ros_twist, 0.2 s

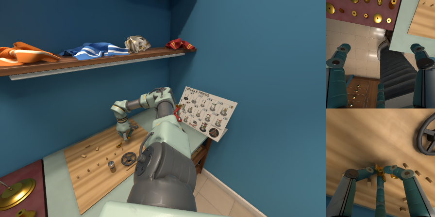R 340 -614 48, 0 0 -100, 62 78 0, 16, tips 0 -16 145, 14 9 146, -13 7 145. L 452 -29 325, 0 0 -100, 0 -100 0, 142, tips 0 82 147, 71 -41 147, -71 -41 147. Base. Head -84 32. Camera 35 -93 634, 9 -84 -53, -99 -10 0

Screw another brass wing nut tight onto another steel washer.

right_twist: {linear: {x: -0.154, y: -0.020, z: 0.108}, angular: {x: 0.01, y: 0.00, z: 0.35}}
right_gripper: {position: 0.001}
right_thumb: {thumb_x: 0.000, thumb_y: 0.000, thumb_z: 0.000}
right_index: {index_x: 0.000, index_y: 0.000, index_z: 0.000}
right_middle: {middle_x: 0.000, middle_y: 0.000, middle_z: 0.000}
left_twist: {linear: {x: 0.000, y: 0.000, z: 0.000}, angular: {x: 0.00, y: 0.00, z: 0.00}}
left_gripper: {position: 0.142}
left_thumb: {thumb_x: 0.000, thumb_y: 0.000, thumb_z: 0.000}
left_index: {index_x: 0.000, index_y: 0.000, index_z: 0.000}
left_middle: {middle_x: 0.000, middle_y: 0.000, middle_z: 0.000}
cmd_vel: {linear: {x: 0.000, y: 0.000}, angular: {z: 0.00}}
head: {pan: 0.00, tilt: 0.00}
